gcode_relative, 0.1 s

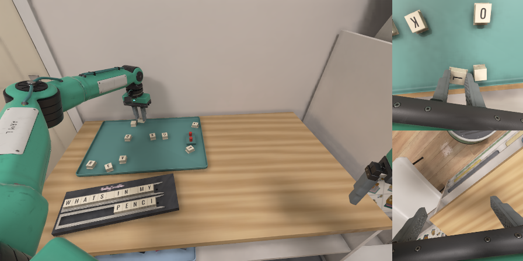R 455 -211 230, 0 0 -100, 0 100 0, 110. L 701 588 55, 1 0 -100, -22 98 0, 25. Base. Head 25 38. Camera 135 38 556, 72 33 -61, 42 -91 0

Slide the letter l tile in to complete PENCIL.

T2 G91 G1 X-16.1 Y-17.9 Z4.4 A0.1 B-0.1 C-3.4 S0.0
